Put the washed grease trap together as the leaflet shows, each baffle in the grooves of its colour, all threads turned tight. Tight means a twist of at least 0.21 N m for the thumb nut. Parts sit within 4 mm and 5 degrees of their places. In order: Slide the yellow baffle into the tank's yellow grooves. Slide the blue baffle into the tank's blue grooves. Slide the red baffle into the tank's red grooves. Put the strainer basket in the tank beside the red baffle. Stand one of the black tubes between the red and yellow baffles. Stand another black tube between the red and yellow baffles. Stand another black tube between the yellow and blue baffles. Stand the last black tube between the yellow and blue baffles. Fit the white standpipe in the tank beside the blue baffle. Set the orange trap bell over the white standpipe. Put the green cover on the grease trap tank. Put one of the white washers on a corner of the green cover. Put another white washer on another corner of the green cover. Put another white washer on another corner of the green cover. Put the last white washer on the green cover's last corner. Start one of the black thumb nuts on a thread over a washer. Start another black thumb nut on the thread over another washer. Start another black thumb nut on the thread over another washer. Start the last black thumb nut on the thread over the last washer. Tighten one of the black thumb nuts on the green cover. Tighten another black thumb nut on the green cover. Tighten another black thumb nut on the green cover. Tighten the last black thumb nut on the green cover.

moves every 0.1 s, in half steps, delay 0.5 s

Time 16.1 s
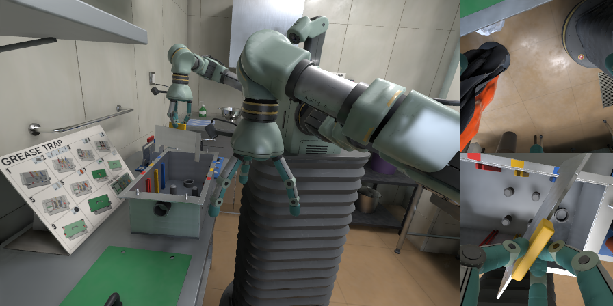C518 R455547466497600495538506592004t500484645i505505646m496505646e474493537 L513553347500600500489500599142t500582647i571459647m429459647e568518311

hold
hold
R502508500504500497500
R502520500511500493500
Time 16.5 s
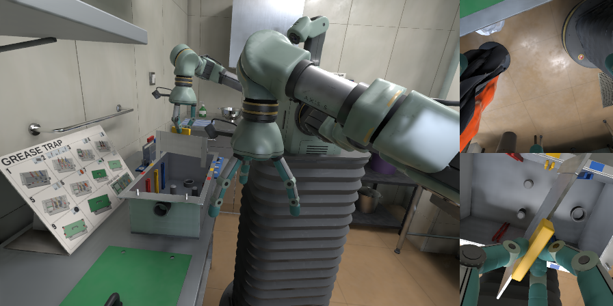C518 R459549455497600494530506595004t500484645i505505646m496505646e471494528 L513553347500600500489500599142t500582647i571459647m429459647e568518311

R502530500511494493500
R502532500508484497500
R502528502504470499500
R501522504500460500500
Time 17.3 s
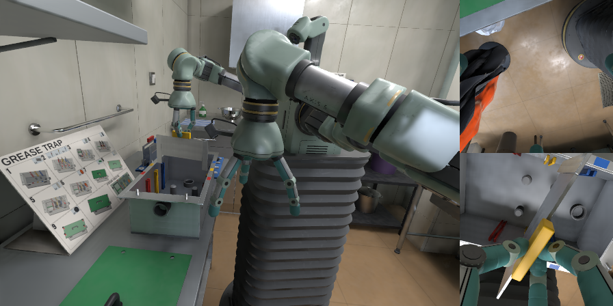C518 R460553455501600498528501596004t500484645i505505646m496505646e470495525 L513553347500600500489500599142t500582647i571459647m429459647e568518311

R502542502
R502562502
R502586502
R502604502
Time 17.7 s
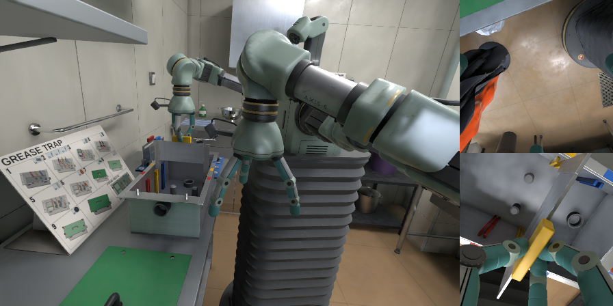C518 R459557455501600499510501599004t500484645i505505646m496505646e470496525 L513553347500600500489500599142t500582647i571459647m429459647e568518311

R504612502
R504610502
R504592502
R504568502
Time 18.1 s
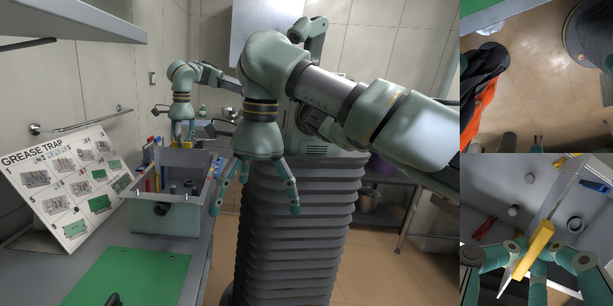C518 R459563455501600499506501600004t500484645i505505646m496505646e469500525 L513553347500600500489500599142t500582647i571459647m429459647e568518311

R504540502
hold
hold
hold
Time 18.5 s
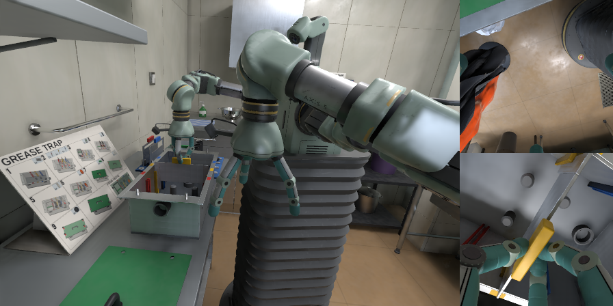C518 R459579455501600500507500600004t500484645i505505646m496505646e466511524 L513553347500600500489500599142t500582647i571459647m429459647e568518311

Rt500524486i472482474m528482474
R502496502t500508496i489493493m511493493
R502482502t500499500i501500500m499500500
R501466504t500498500i502501500m498501500
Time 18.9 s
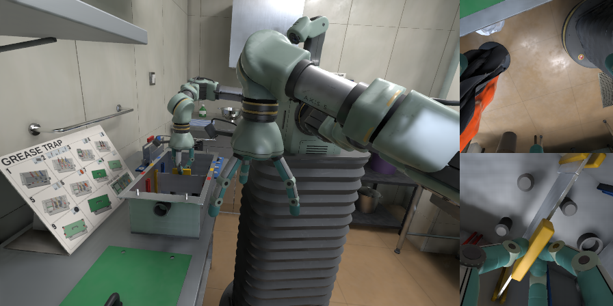C518 R459588455501600499507501600004t500484645i505505646m496505646e466517524 L513553347500600500489500599142t500582647i571459647m429459647e568518311

R499450508500502500500t500498500i502501500m498501500
R496440518500508502500t500497499i503501499m497501499
R487428541500516502500t500491500i512506500m488506500
R478420568500526502500t500493501m488505500
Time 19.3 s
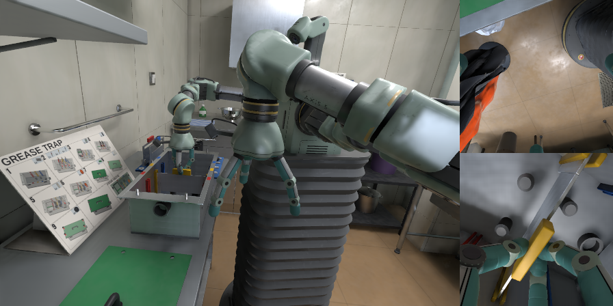C518 R460588455501600499507501600005t500483645i505505646m495505646e466517524 L513553347500600500489500599142t500582647i571459647m429459647e568518311

R466418593500536502500t500497501i510504500m490504500
R458424610500542502500t500503500i505502500
R453438617500548502500t500503500m497501500
R451452619500550504500
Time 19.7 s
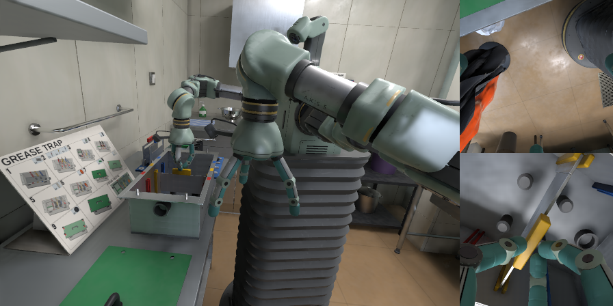C518 R459583455501600499508501600011t500480645i508507646m492507646e466513525 L513553347500600500489500599142t500582647i571459647m429459647e568518311

R452468615500552504500
R452478611500552504500
R452488609500552504500
R453494605500552504500
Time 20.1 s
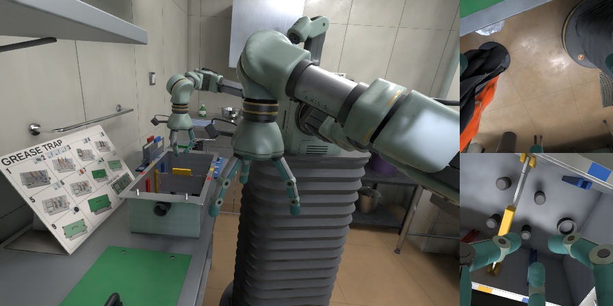C518 R455571467499600499523501597031t500474646i519512646m481512646e470506536 L513553347500600500489500599142t500582647i571459647m429459647e568518311

R453500605500552504500
R453504601500552504500
R453508601500552504500
R453512599498552504500
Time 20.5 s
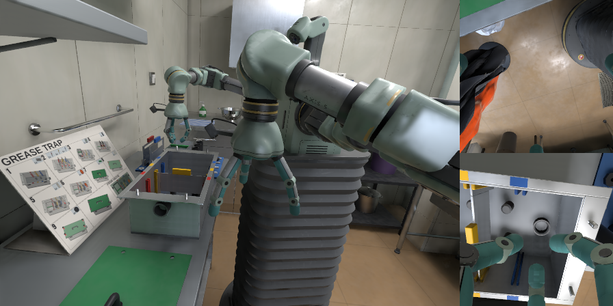C518 R447565484497600499548502588032t500476646i520512646m479512646e476503550 L513553347500600500489500599142t500582647i571459647m429459647e568518311

R452516599498552504500
R450518599498552504500
R449520601498552504500
R447522602498552504500
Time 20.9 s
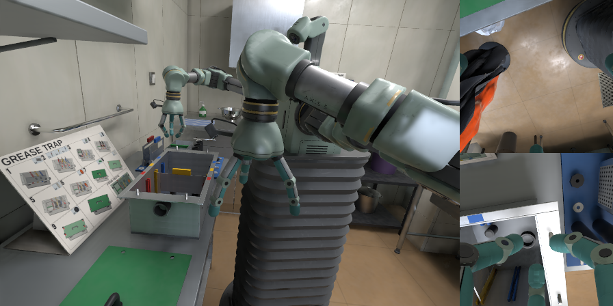C518 R439565500495600499570504571032t500476646i520512646m479512646e481504559 L513553347500600500489500599142t500582647i571459647m429459647e568518311

R445526606497552506500
R440530609497552506500
R435534615497552506500
R433540619498550504500
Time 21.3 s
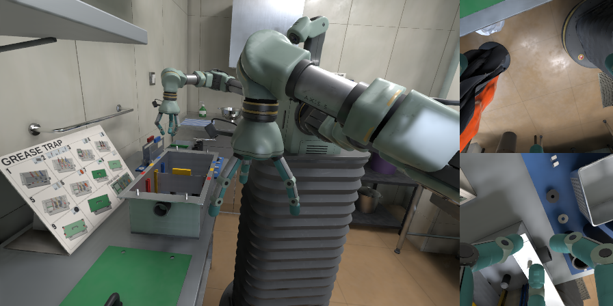C518 R432567515494600500587506550032t500476646i520512646m479512646e485507565 L513553348500600500489500599142t500582647i571459647m429459647e568518311

R435540615498544504500
R441540606498536504500
R453534583498526504500
R468526561500518504500
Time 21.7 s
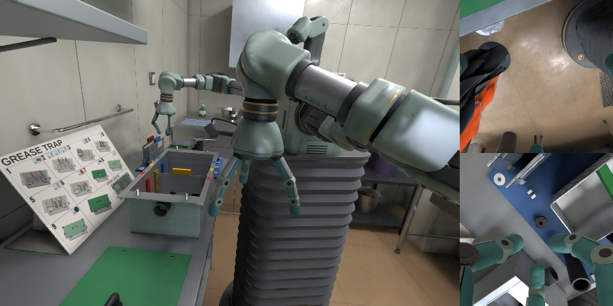C518 R423571530492600500597508524032t500476646i520512646m479512646e487511569 L513553348500600500489500599142t500582647i571459647m429459647e568518311

R484516534
hold
R499502506
R502498502500500500500
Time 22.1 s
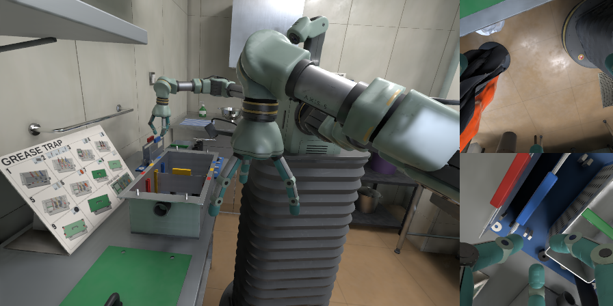C518 R413578548491600500600509500032t500476646i520512646m479512646e486516569 L513553348500600500489500599142t500582647i571459647m429459647e568518311

hold
hold
hold
R502512500500500502500
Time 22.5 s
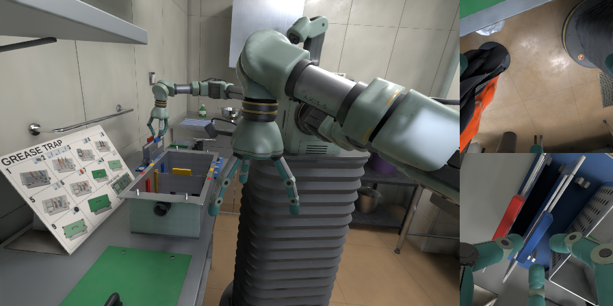C518 R409581555489599501599511492032t500476646i520512646m479512646e485518567 L513553348500600500489500599142t500582647i571459647m429459647e568518311

R502526498500500504500
R502534498
R502530500
R502520500
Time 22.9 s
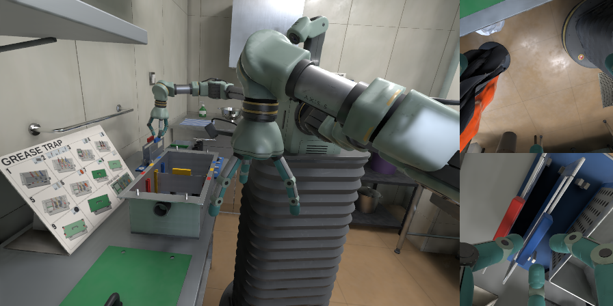C518 R408582556489599501599511492032t500476646i520512646m479512646e485518567 L513553348500600500489500599142t500582647i571459647m429459647e568518311

hold
hold
R504498500
hold
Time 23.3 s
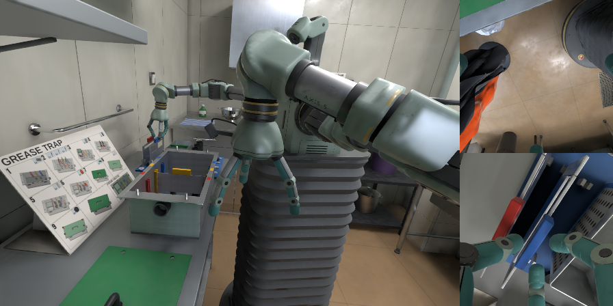C518 R408585555488599501599512492032t500476646i520512646m479512646e485520568 L513553348500600500489500599142t500582647i571459647m429459647e568518311

hold
R502498500t500503500i497498500m503498500
R502500500t500504500
Ri496497500m503498500
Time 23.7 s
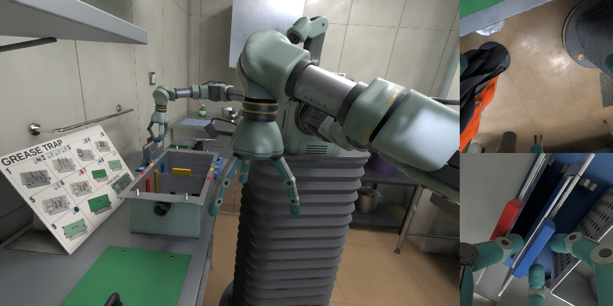C518 R408587555488599501599512492032t500476646i520512646m479512646e485522568 L513553348500600500489500599142t500582647i571459647m429459647e568518311

Rt500504500i496497500m504498500
Rt500504500m504498500
Rt500504500i496498500m504498500
Rt500504500i496498500m504498500
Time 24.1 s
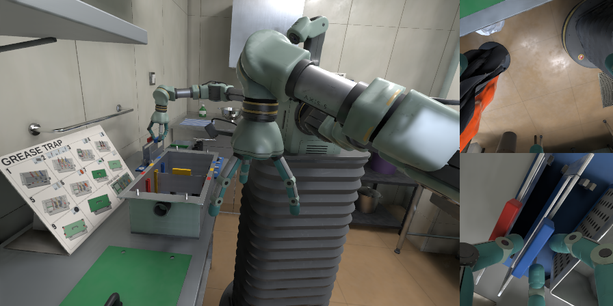C518 R408587555488599501599512492031t500477646i520512646m480512646e485522568 L513553348500600500489500599142t500582647i571459647m429459647e568518311

Rt500499500i496497500m504497500
Ri496497500m504497500
Ri495496500m504497500
Ri495496500m505497500
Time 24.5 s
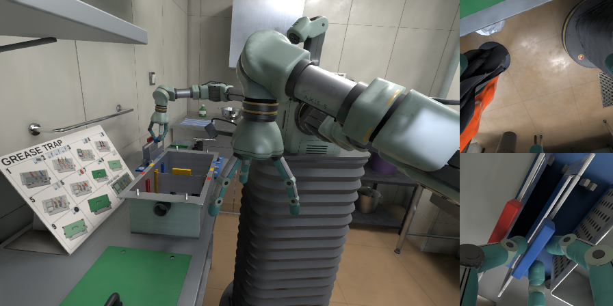C518 R408588555488599501599512492021t500482646i516509646m484510646e485522568 L513553348500600500489500599142t500582647i571459647m429459647e568518311

Ri495496500m505497500
Ri494496499m505496500
Rm505496499
Rt500513494i484490488m515491489
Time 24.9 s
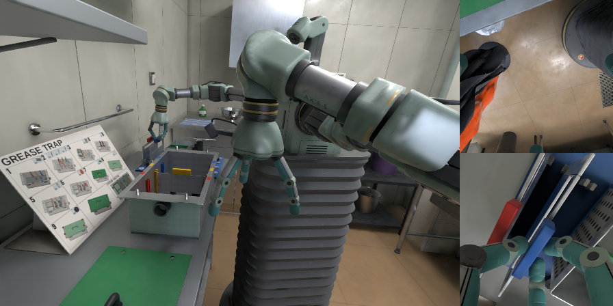C518 R408588555488599501599512492016t500481647i512508647m488508647e485522568 L513553348500600500489500599142t500582647i571459647m429459647e568518311

R504494500t500525486i471483474m528483475
R504478500t500534478i463478460m536479461
R502456500i465479462m535480463
R502424498502498500500
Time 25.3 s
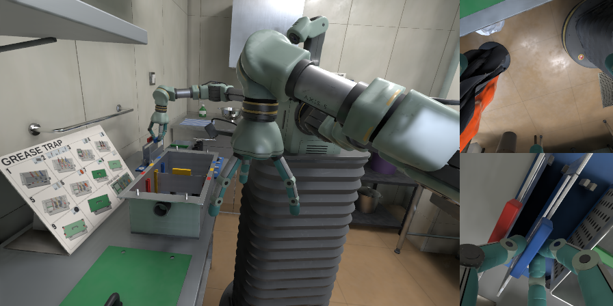C518 R408588555488599501599512492010t500480647i508505648m492505648e485522568 L513553348500600500489500599142t500582647i571459647m429459647e568518311

R505398495502494500500i465478462m534479463
R510380483502484500500
R518370470502476500500t500531480
R530372449502466498500
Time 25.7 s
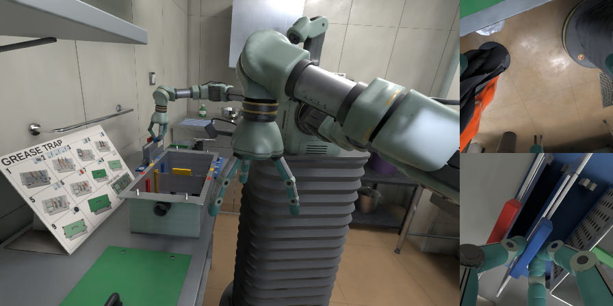C518 R408587555488599501599512492005t500482646i505504646m495504646e485522568 L513553348500600500489500599142t500582647i571459647m429459647e568518311

R541376430502458496500
R551392414502452496500
R556408402505450495500
R561426399505448495500
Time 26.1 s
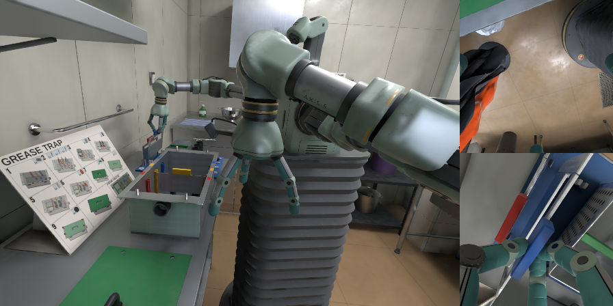C518 R409575555488599501599512495004t500483645i505504646m495504646e485515568 L513553348500600500489500599142t500582647i571459647m429459647e568518311

R561440397503448494500
R563454397502446496500
R563464395500446496500
R565476395500446496500
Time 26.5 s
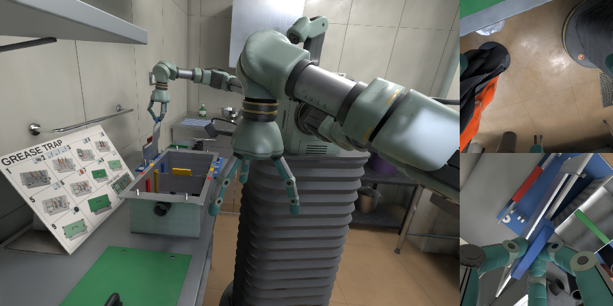C518 R413557546489599500598511514004t500483645i505504646m495504646e487504567 L513553348500600500489500599142t500582647i571459647m429459647e568518311

R567484395500446496500
R569492396500446496500
R571498396500446496500
R578504395500446496500
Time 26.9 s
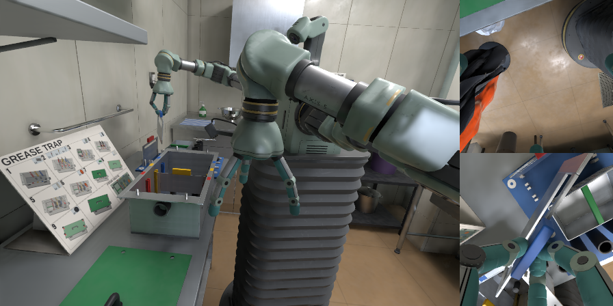C518 R422547530492600500591508541004t500483645i505504646m495504646e487498565 L513553348500600500489500599142t500582647i571459647m429459647e568518311

R582508393500448496500
R592508392500448496500
R596508389499450496500
R598508389498454498500
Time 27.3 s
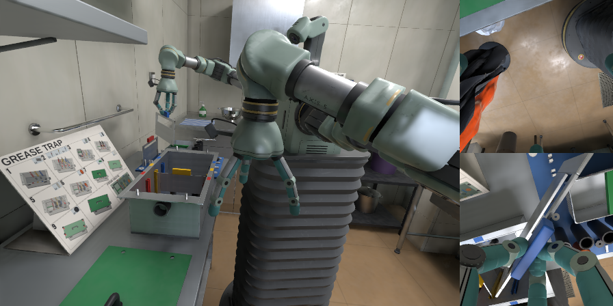C518 R431544514494600498576506565004t500483645i505504646m495504646e486495562 L513553348500600500489500599142t500582647i571459647m429459647e568518311

R594510395498460498500
R577510413498470498500
R559508433498480498500
R535504460
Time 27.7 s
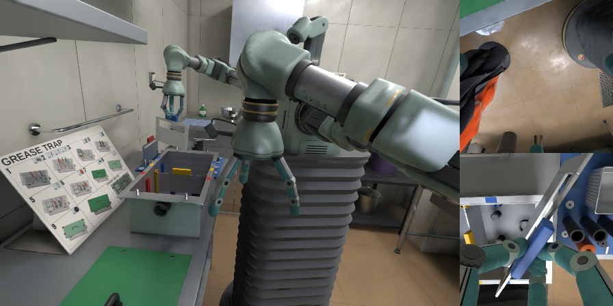C518 R443546497497600498555504583004t500483645i505504646m495504646e483494557 L513553348500600500489500599142t500582647i571459647m429459647e568518311

R521502480498494500500
R509500495
hold
hold
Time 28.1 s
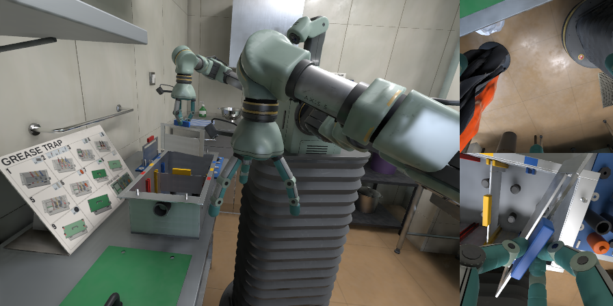C518 R457548480498600497535503594004t500483645i505504646m495504646e479493549 L513553347500600500489500599142t500582647i571459647m429459647e568518311

hold
hold
hold
R501496504
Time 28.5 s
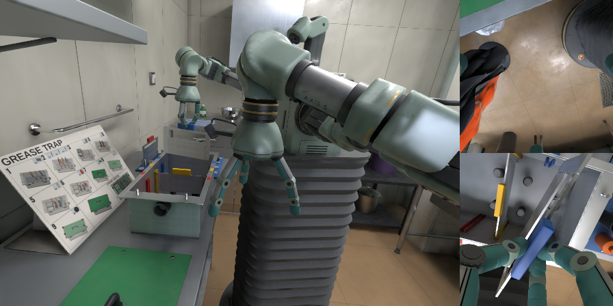C518 R461549475499600496530504595004t500483645i505504646m495504646e477494546 L513553347500600500489500599142t500582647i571459647m429459647e568518311

hold
hold
hold
hold
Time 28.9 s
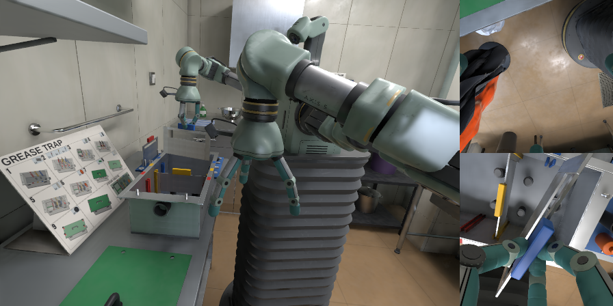C518 R461549475499600496530504595004t500483645i505504646m495504646e477494546 L513553347500600500489500599142t500582647i571459647m429459647e568518311

R504508502504500500500
R506520503506498499500
R506528503506490499500
R503528504504478499500
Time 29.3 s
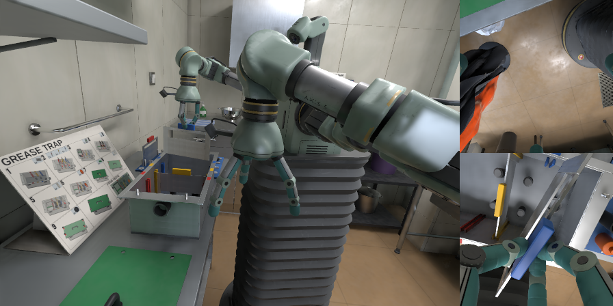C518 R461549475499600496530504595004t500483645i505504646m495504646e477494546 L513553347500600500489500599142t500582647i571459647m429459647e568518311

R501524504502466500500
R500520504500460500500
R501520504500464500500
R502520502500474500500
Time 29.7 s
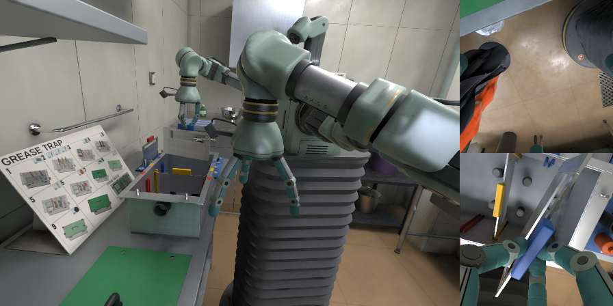C518 R461550475499600498530503595004t500483645i505504646m495504646e476494545 L513553347500600500489500599142t500582647i571459647m429459647e568518311

R502524502
R502530502
R502544502
R502562502
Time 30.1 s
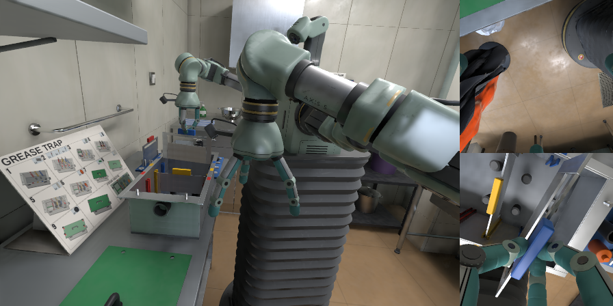C518 R461554475500600499516501599004t500483645i505504646m495504646e476496544 L513553347500600500489500599142t500582647i571459647m429459647e568518311

R502586502
R502604502
R504612502
R504608502
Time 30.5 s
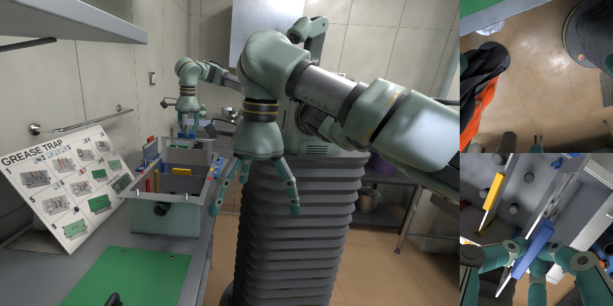C518 R461558475500600500505500600004t500483645i505504646m495504646e475498544 L513553347500600500489500599142t500582647i571459647m429459647e568518311

R504590502
R504566502
R504540502
hold
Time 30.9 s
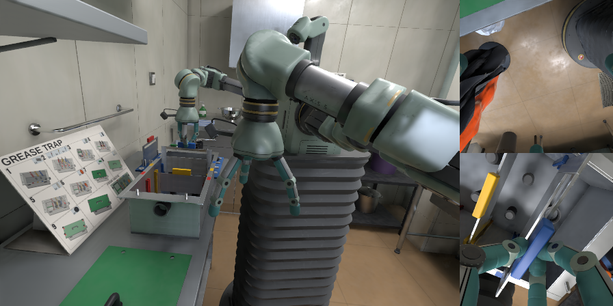C518 R461570475500600500505500600004t500483645i505504646m495504646e473505544 L513553347500600500489500599142t500582647i571459647m429459647e568518311

hold
hold
hold
R502496502
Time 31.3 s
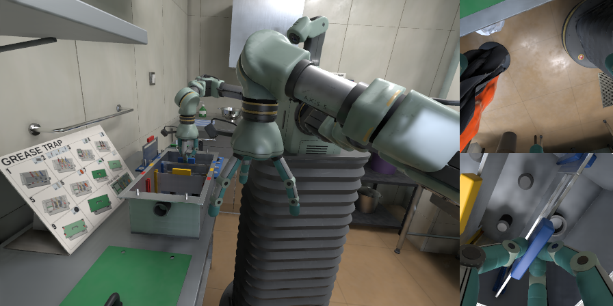C518 R461585475500600500505500600004t500483645i505504646m495504646e471515544 L513553347500600500489500599142t500582647i571459647m429459647e568518311

Rt500524487i471482474m528483475
Rt500508496i489493493m511493493
R502492502t500499500i501500500m499500500
R502480502t500498500i502501500m498501500
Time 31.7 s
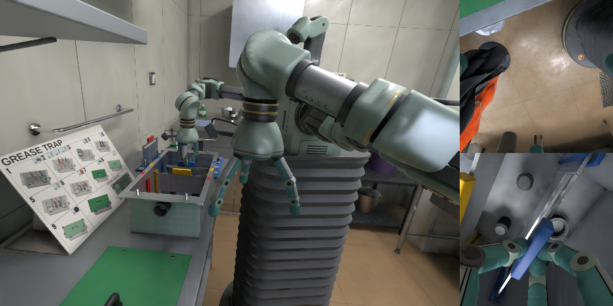C518 R461588475500600500505500600004t500483645i505504646m495504646e471517544 L513553347500600500489500599142t500582647i571459647m429459647e568518311

R501464504t500498499i502501499m498501499
R497452508500504502500t500497499i503501499m497501499
R490444515500508502500t500491500i513507500m488506500
R472438533502518502500t500492501i513506500
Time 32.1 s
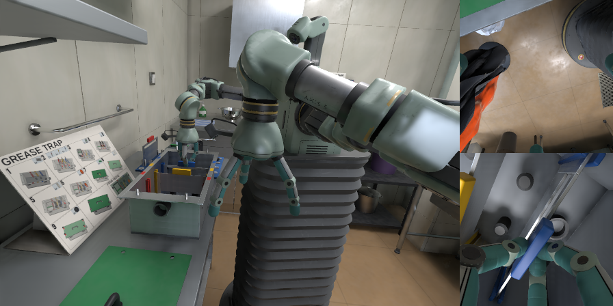C518 R461588475500600500505500600005t500482646i505505647m495505646e471517544 L513553347500600500489500599142t500582647i571459647m429459647e568518311

R453432553504528502500t500497501m490505501
R439436573504538502500t500502500
R431448586505546505500t500504500
R430466590505550505500
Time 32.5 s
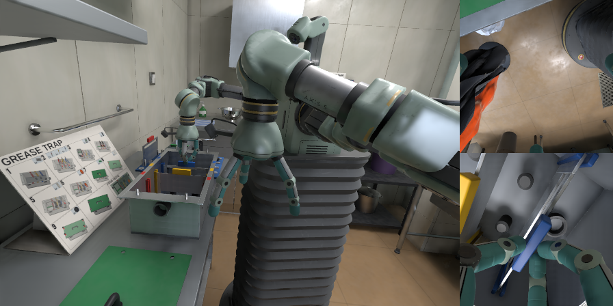C518 R461584475500600500505501600011t500479645i508506646m492506646e472514544 L513553347500600500489500599142t500582647i571459647m429459647e568518311

R430482590505550507500
R435494587505550507500
R439502585505550509500
R443506584505552509500
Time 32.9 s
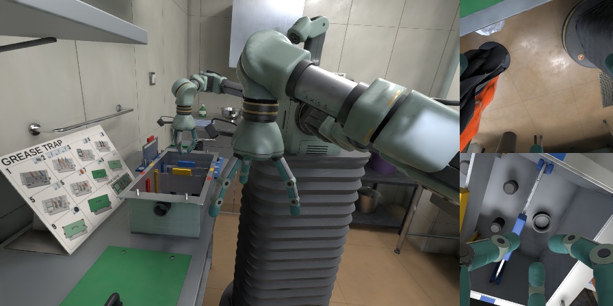C518 R455575481498600501517499599033t500473646i520512646m481512647e474508548 L513553347500600500489500599142t500582647i571459647m429459647e568518311

R444510582503552508500
R446510580503552508500
R446510578503552508500
R446508576503550510500
